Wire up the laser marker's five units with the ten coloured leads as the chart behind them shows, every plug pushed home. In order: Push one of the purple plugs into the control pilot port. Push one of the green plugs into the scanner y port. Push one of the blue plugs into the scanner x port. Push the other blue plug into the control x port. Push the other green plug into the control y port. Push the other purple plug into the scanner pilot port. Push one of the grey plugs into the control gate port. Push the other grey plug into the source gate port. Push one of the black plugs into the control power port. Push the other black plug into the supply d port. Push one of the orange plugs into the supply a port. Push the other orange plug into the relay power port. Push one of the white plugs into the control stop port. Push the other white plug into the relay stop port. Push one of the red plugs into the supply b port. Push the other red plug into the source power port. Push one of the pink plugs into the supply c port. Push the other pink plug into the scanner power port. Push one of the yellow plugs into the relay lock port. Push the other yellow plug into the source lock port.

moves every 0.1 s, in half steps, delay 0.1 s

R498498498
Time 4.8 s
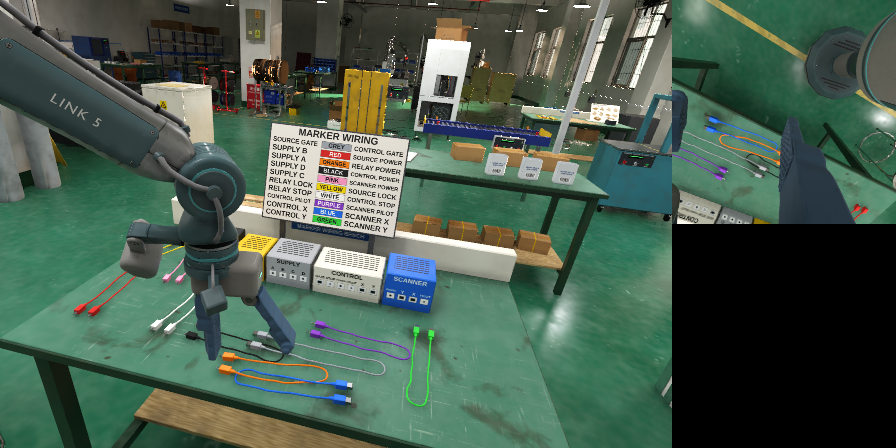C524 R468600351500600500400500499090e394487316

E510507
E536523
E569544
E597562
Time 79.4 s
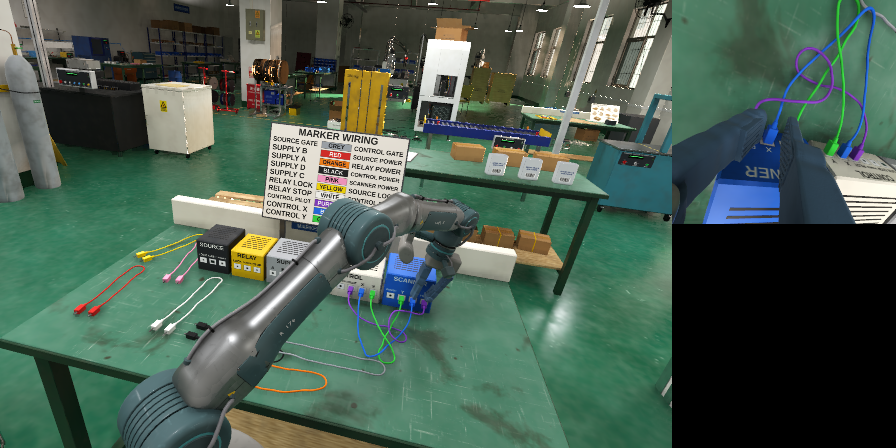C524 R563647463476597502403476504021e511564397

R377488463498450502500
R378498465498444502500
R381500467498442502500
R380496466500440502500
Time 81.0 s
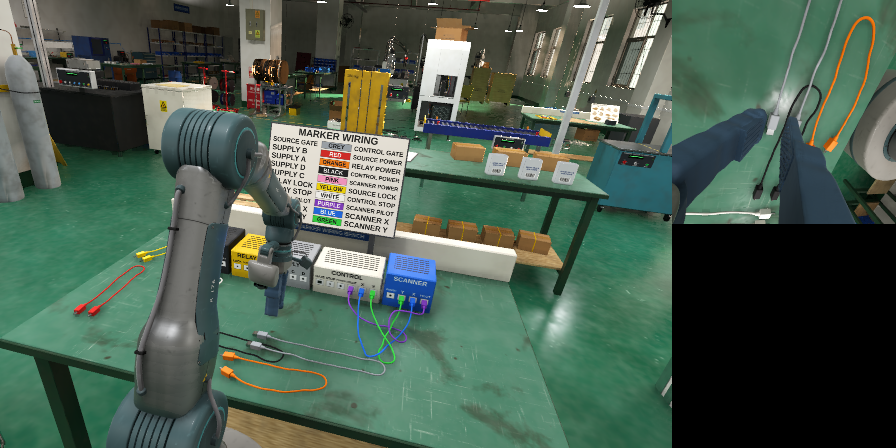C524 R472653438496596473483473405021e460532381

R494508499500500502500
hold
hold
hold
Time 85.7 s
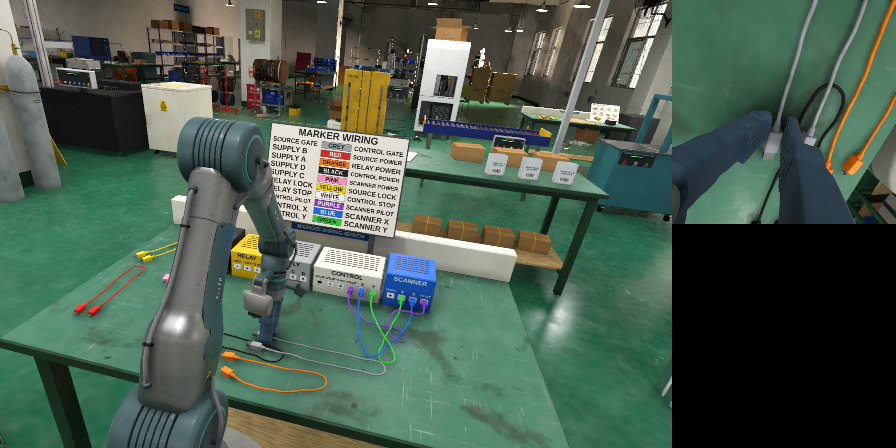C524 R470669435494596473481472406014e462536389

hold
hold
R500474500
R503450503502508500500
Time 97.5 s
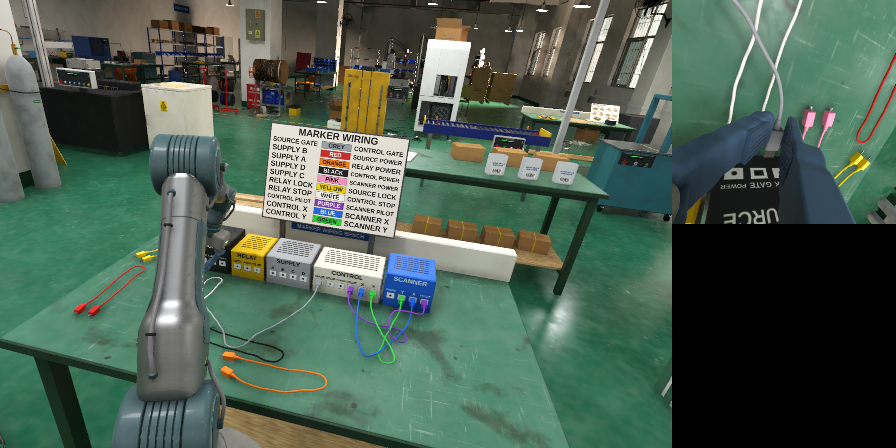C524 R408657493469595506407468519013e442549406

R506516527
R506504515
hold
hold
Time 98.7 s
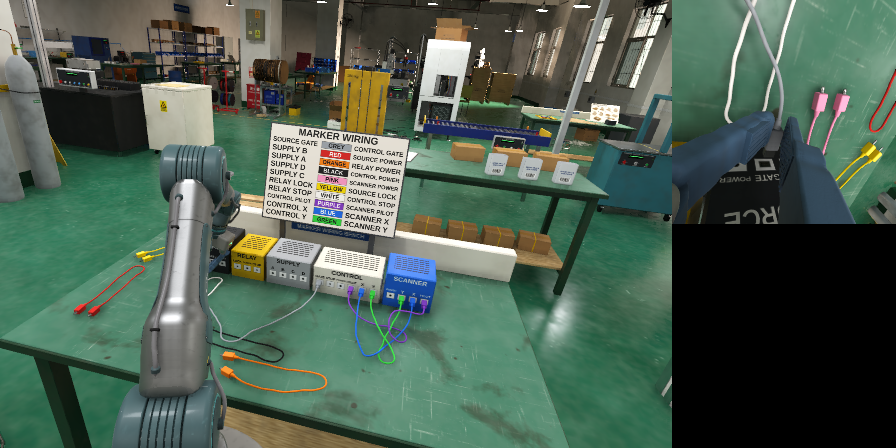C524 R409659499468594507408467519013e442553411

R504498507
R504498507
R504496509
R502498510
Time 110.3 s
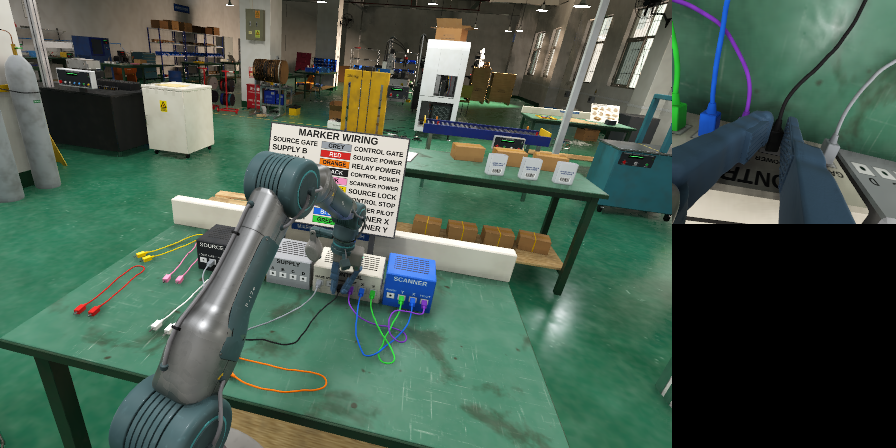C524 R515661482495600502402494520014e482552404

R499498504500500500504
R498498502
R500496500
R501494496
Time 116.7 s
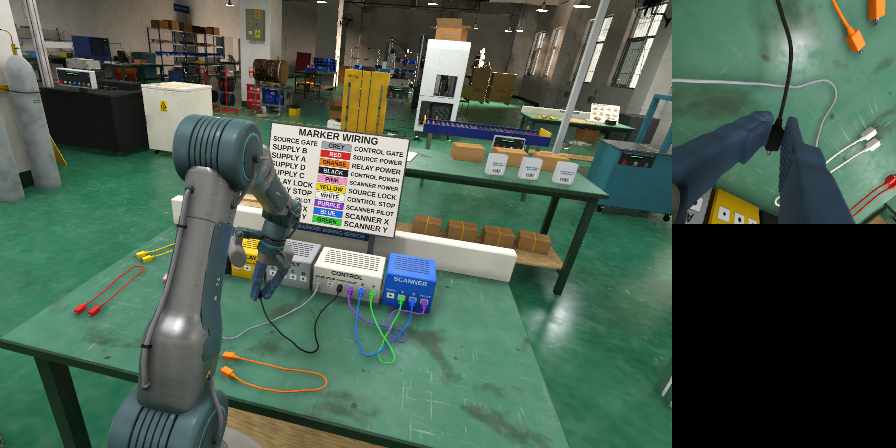C524 R465652460475597493406474476014e463536388

R589502577501574496500
R587512577502562496500
R562530565502538498500
R532540549502516498500
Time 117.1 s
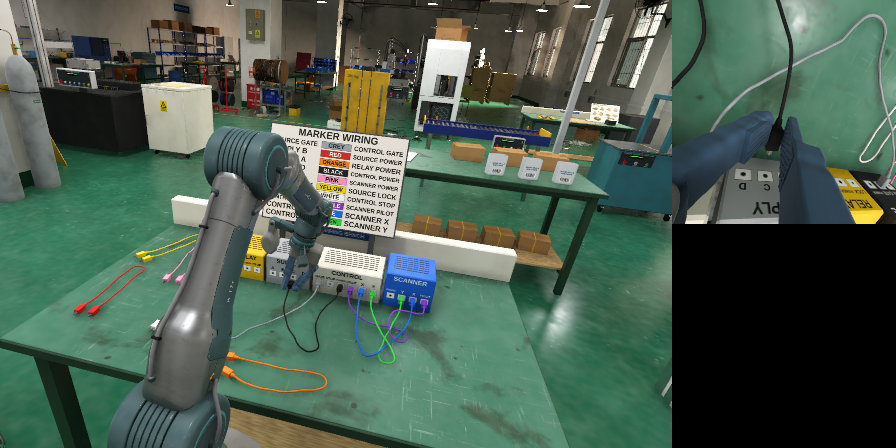C524 R482655475475597504405475518014e471542396

R512534536
R504516528
R499504515
R499500504
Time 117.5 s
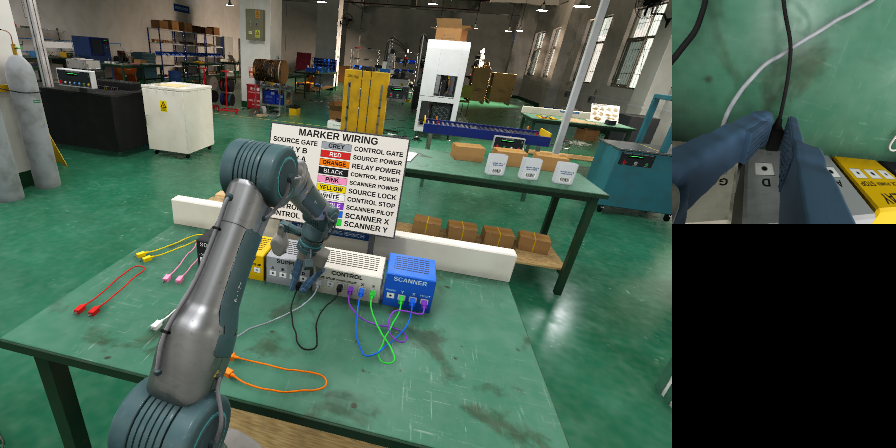C524 R484660482476597505405476520014e473547402

hold
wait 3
R496496499
hold
hold
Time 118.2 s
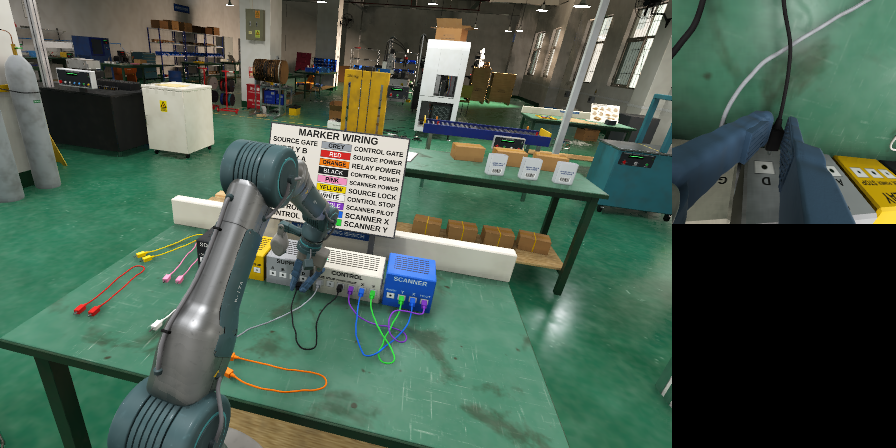C524 R484660482477597505405476520014e473547402

hold
R498498500
R499498504
R499498506
R502498508
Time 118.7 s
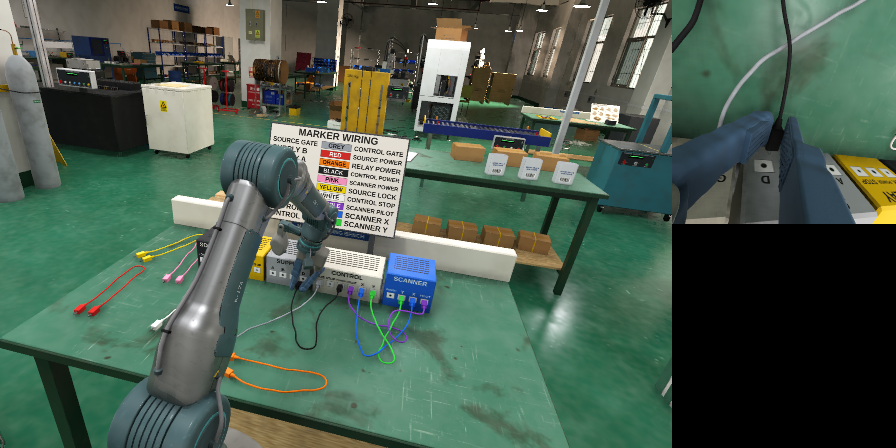C524 R484660483476597505405476520014e473547402

R502498508
R502498508
R500498508
R500498508
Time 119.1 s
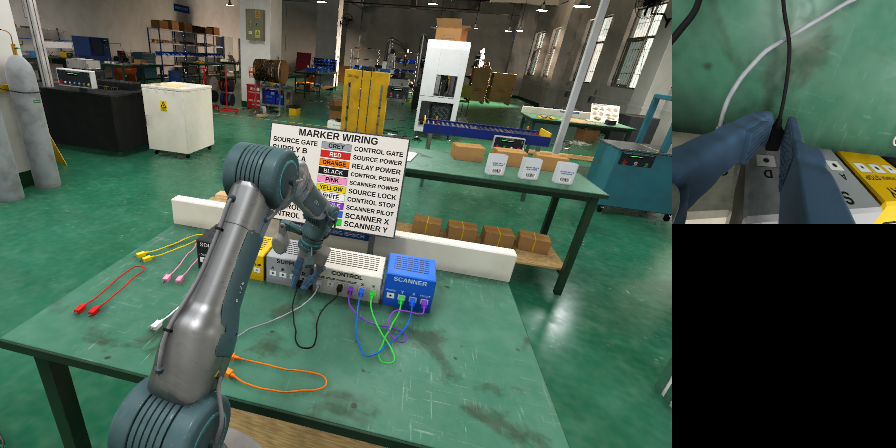C524 R484661485476597505405476520014e473549404

R500498508
R500498508
R500496508
R500496508
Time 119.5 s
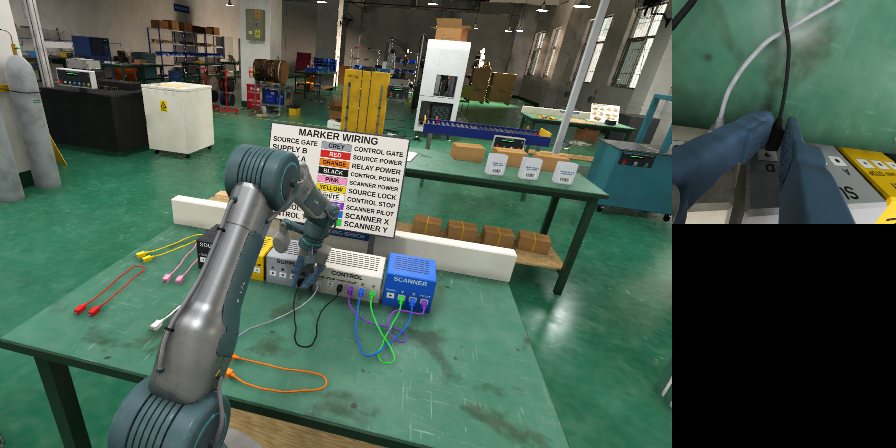C524 R485661487476597505405476520014e474550405

R501496512
R501496512
R501496514
R500498518
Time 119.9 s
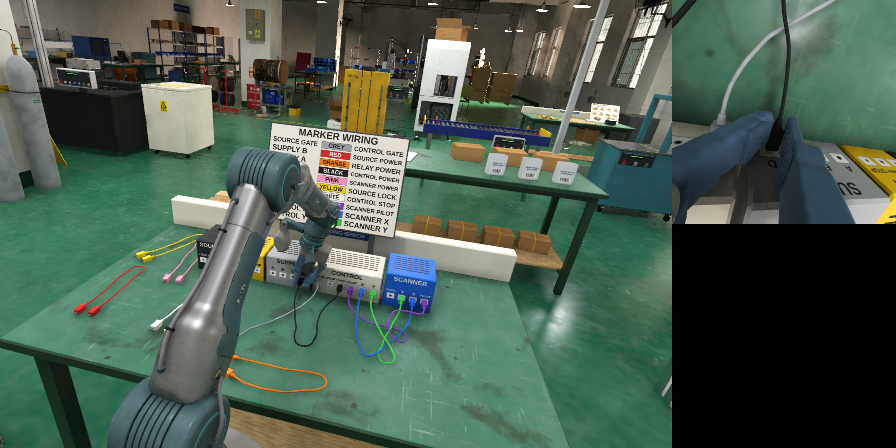C524 R485661488476597504405476520014e474551407

hold
R499496504
R498496500
R497496497
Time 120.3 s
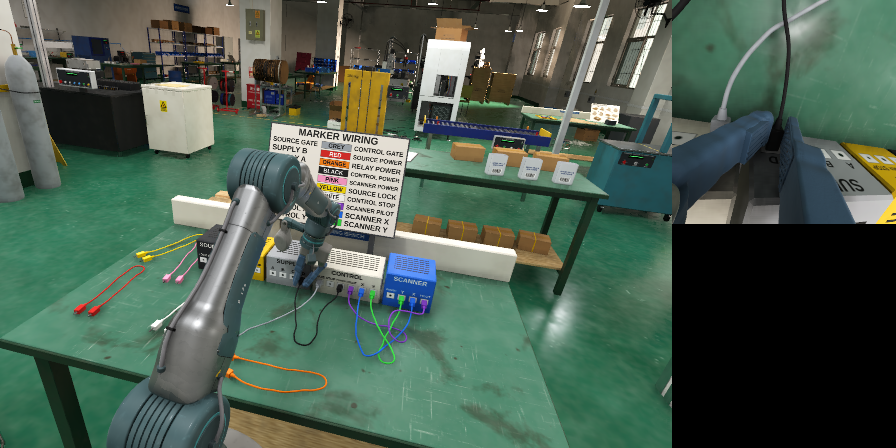C524 R485661489477597504405476520014e474551407

R496496493
hold
hold
R498496499
R499496502500500500510
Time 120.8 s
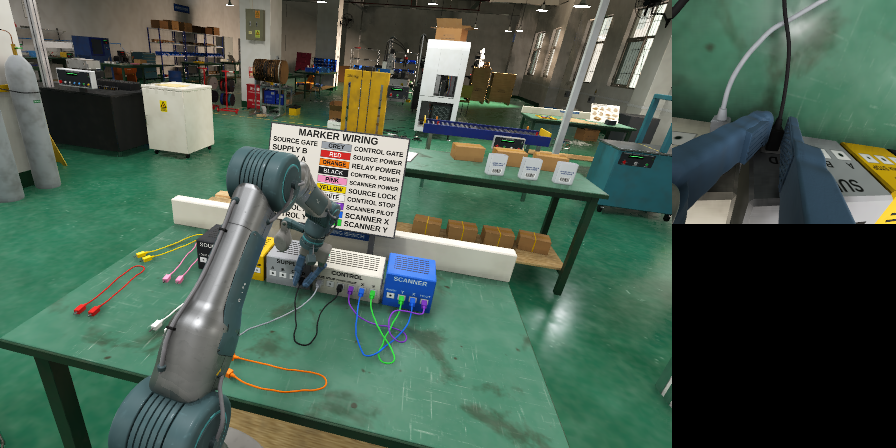C524 R485661489477597505405476519014e474551406

R499496502500500500504
hold
R496496501
R497494495
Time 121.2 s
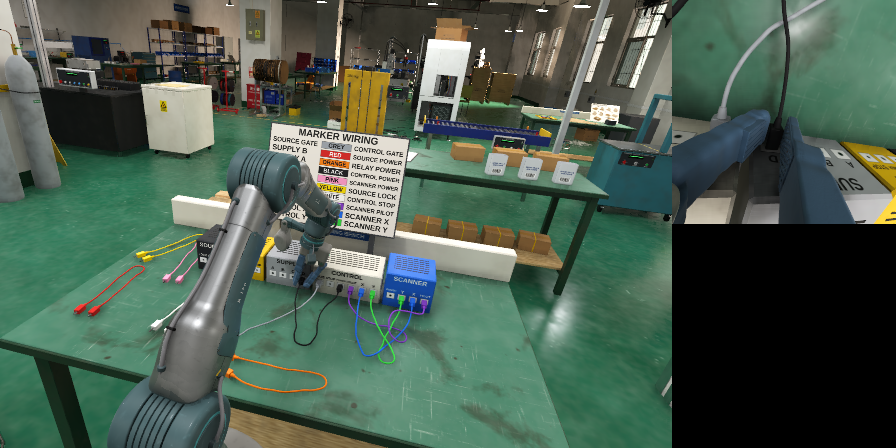C524 R485661490477597505405476520018e474551407

R496482493
R496468491500498500503
R493452481500494500500
R488440466500484500500
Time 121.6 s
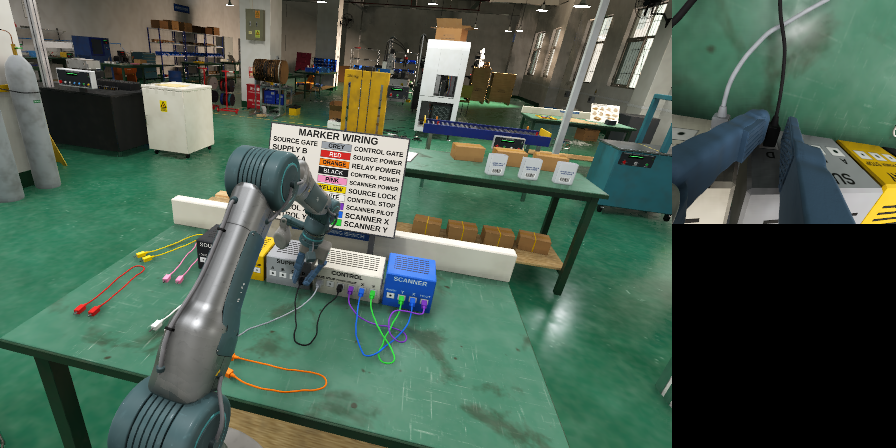C524 R485656488476597504405476519020e473548404

R474444438500466502500
R460458412500446502500
R454476400500432502500
R453488400498426500500
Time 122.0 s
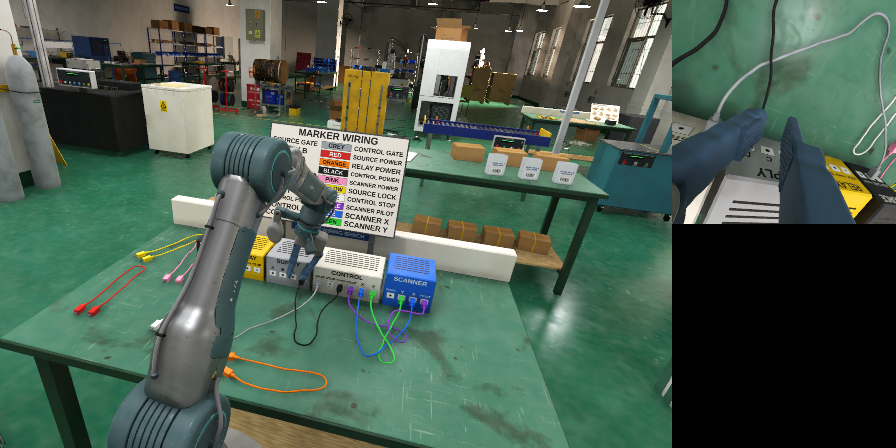C524 R479646474475597498404475490021e468539392

R455496403498424502500
R454498404498422501500
R457498403497420501500
R458498404497420501500
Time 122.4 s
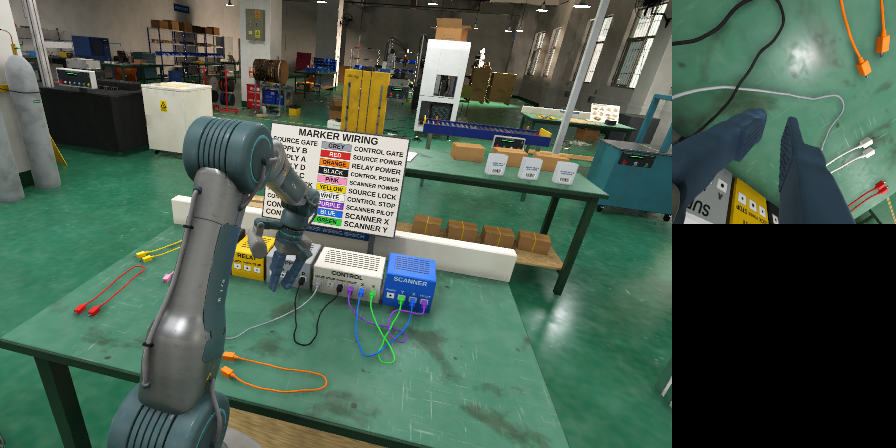C524 R469646454480597485423475441021e462533383

R457500401497422500500
R455502401497424500500
R455508400496432501500
R459518406496442500500
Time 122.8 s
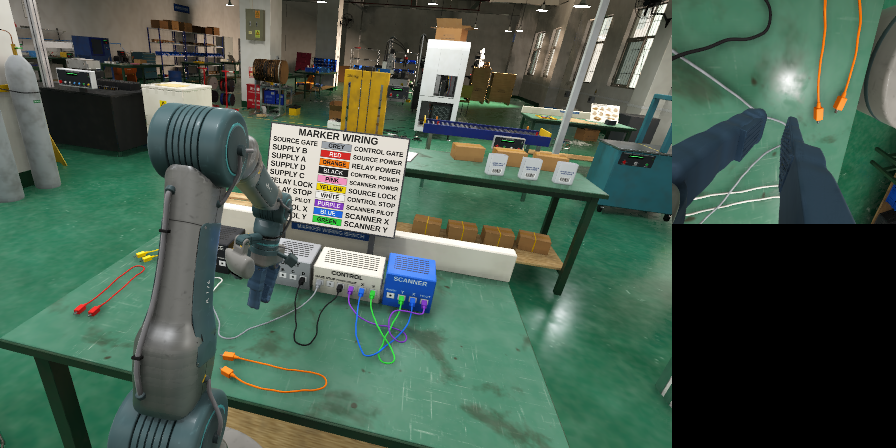C524 R460646434491597476466474409021e456528371

R470530430498460501500
R482534457498480500500
R491522481498494500500
R497506492
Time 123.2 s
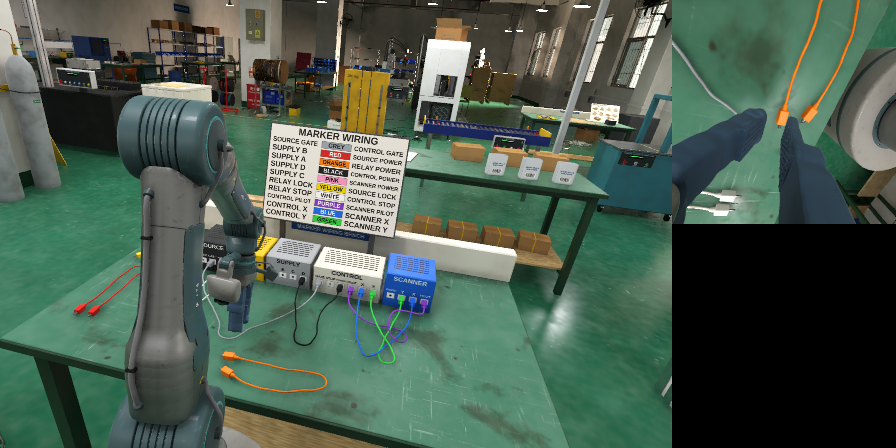C524 R454652422497596473490473404021e453527368

hold
hold
hold
hold
R502500500
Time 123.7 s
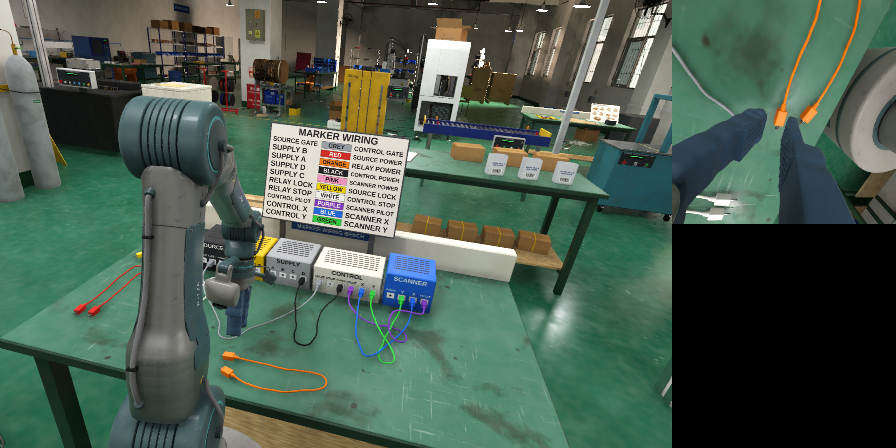C524 R454653421497596473490472404021e453527368

hold
hold
hold
R498508488
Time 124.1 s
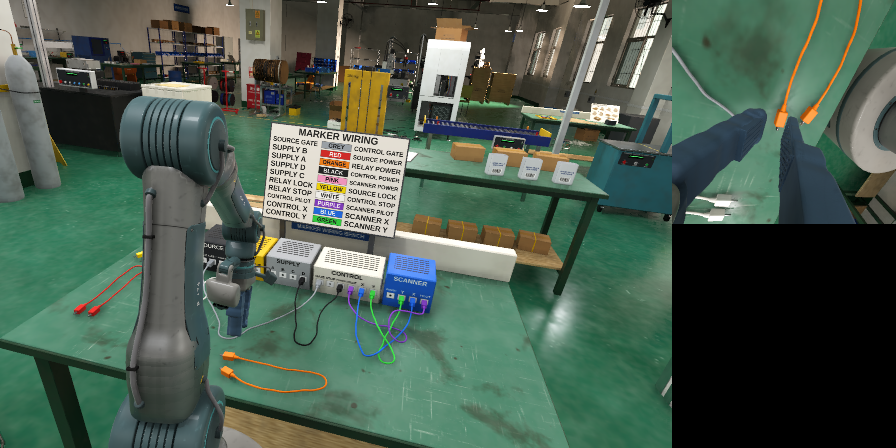C524 R455653422497596472490472404021e454527368

R497522476500498500500
R497536466
R497542466
R497538476
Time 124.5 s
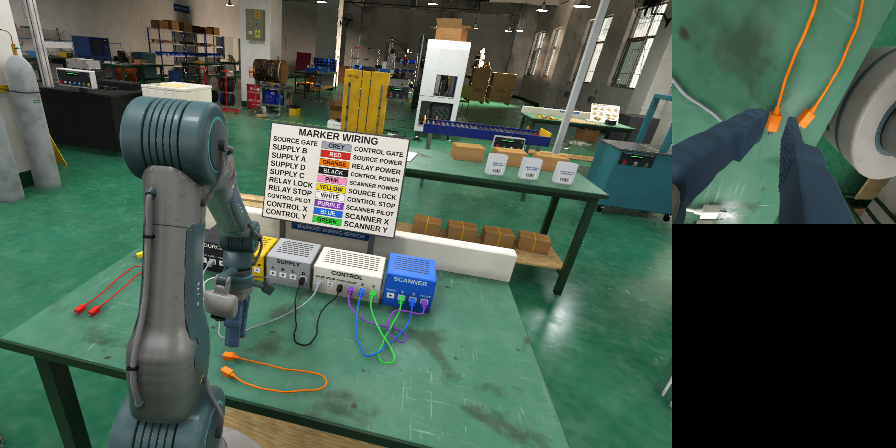C524 R454660416497596472490472404021e453528369

R499530490
R500524498
R500522498
R500518500
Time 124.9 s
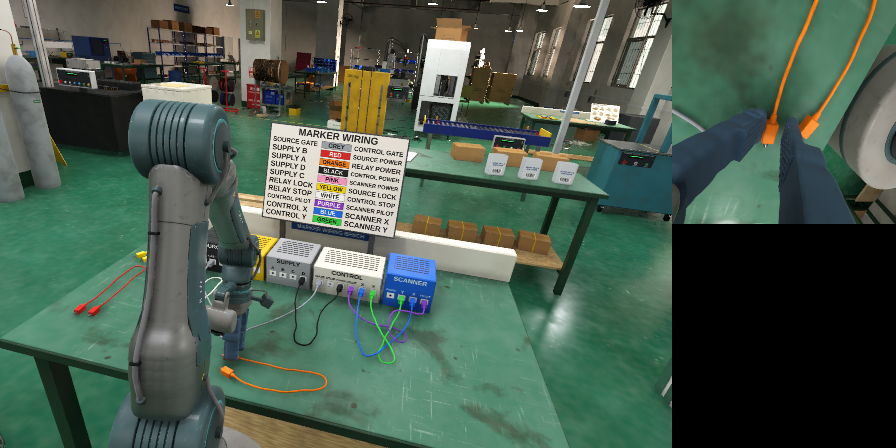C524 R454666415497596472490472404021e453529373

R500512500
R500506502
R500504502
hold
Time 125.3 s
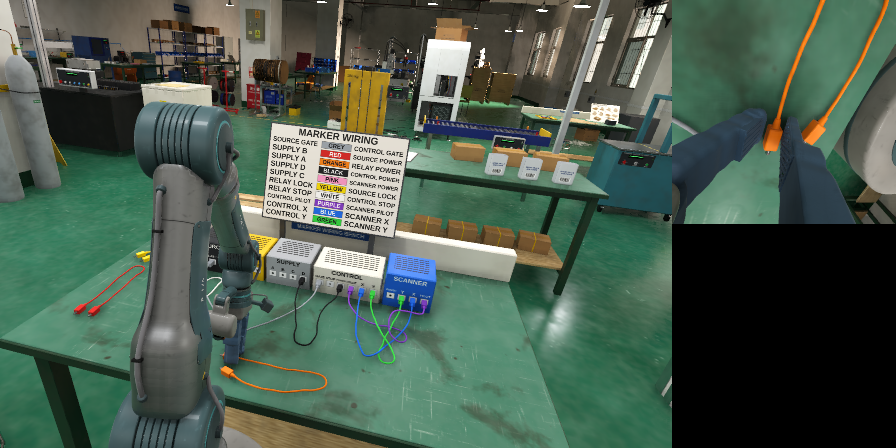C524 R454668415497596472490472404020e454530376

hold
R500500498500500500480
hold
hold
hold
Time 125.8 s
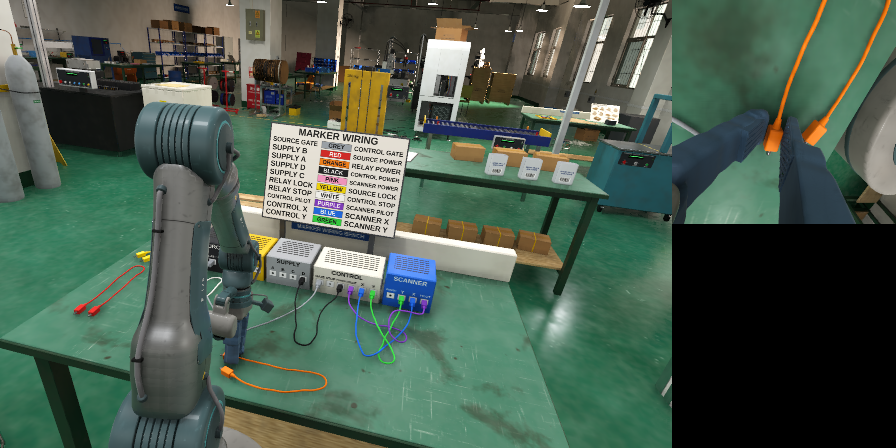C524 R454668415497596472490472404014e454530376

hold
hold
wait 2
R500474500
R501450506502506500500
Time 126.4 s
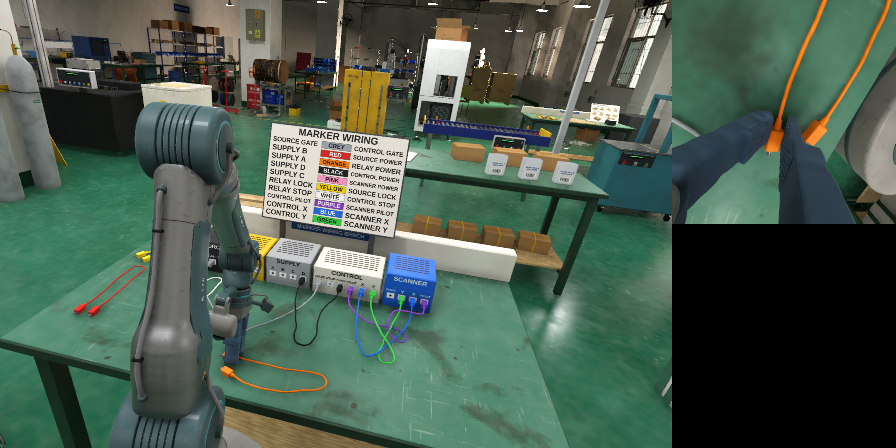C524 R454667416497596472490472404014e454530374

R501432534502528500500
R502434564500550500500
R504452591500568500500
R506474601500578500500
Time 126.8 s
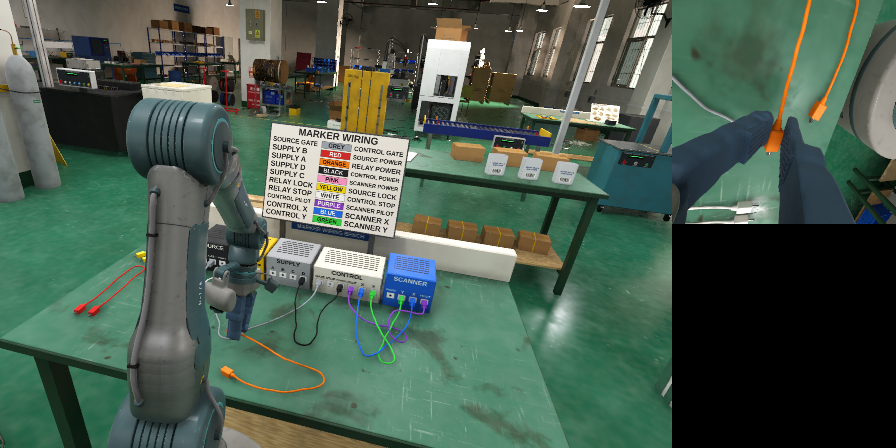C524 R454654428490596476461473412014e455529372

R505488602503584501500
R505492599503584501500
R506492596504584499500
R505494598502584497500
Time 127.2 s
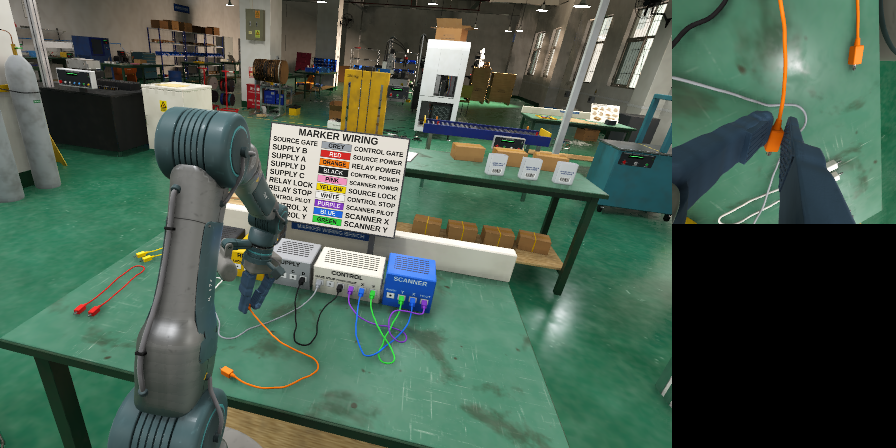C524 R455653449478597486417474450014e458533382

R507494602501584498500
R507496607503580499500
R508504610502572498500
R508514607502562498500
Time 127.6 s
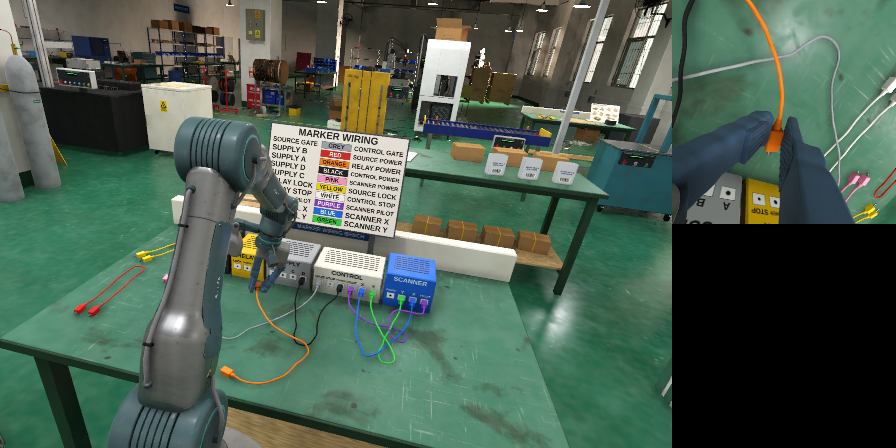C524 R457653471476597500403476504014e460538392

R507530584502538500500
R508538556504514499500
R506530536
R504514526
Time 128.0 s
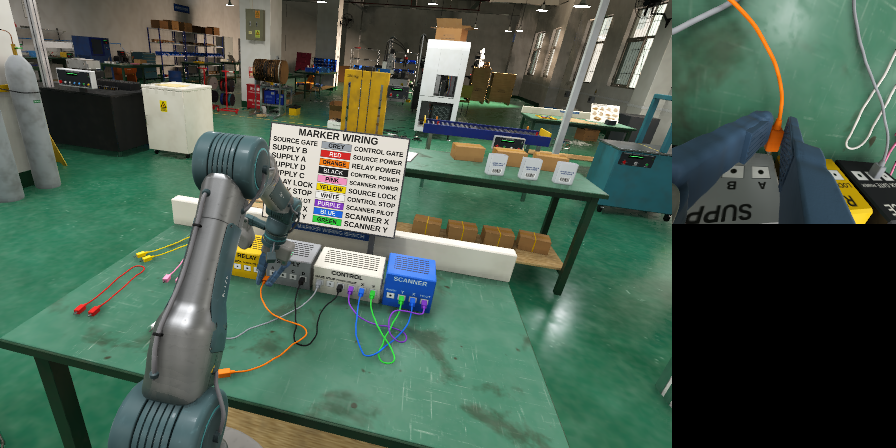C524 R459660485476597504405476520014e462545402

R503504514
hold
hold
hold
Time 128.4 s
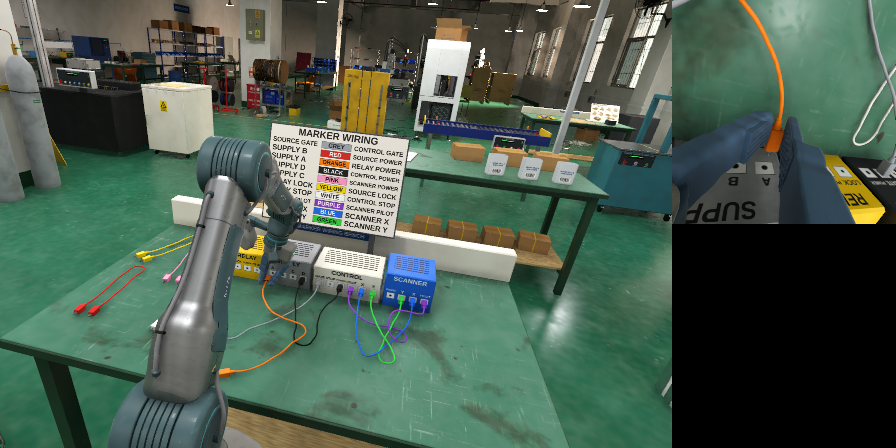C524 R459660487476597505405476520014e462546404

hold
R499498502
R499498506
R502500508
R502498508
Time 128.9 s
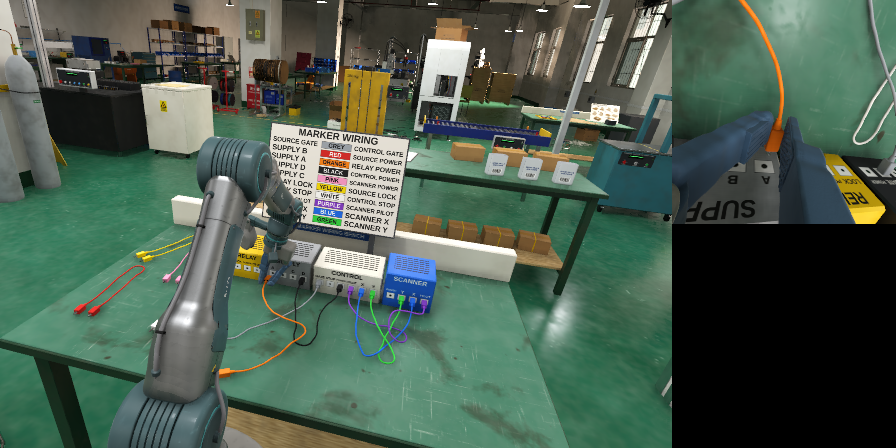C524 R459660488476597505405476520014e462547405

R502498508
R500496508
R500498508
R502498508
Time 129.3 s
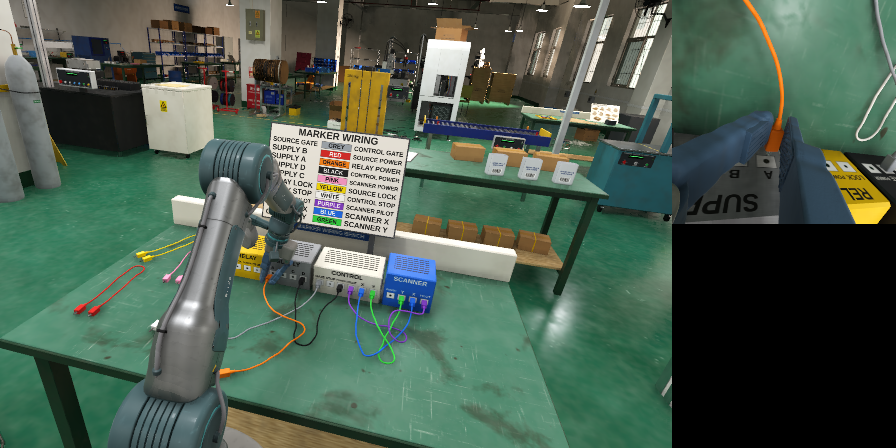C524 R460660490476597505405476520014e462548406

R502498508
R502498510
R500498510
R500498510
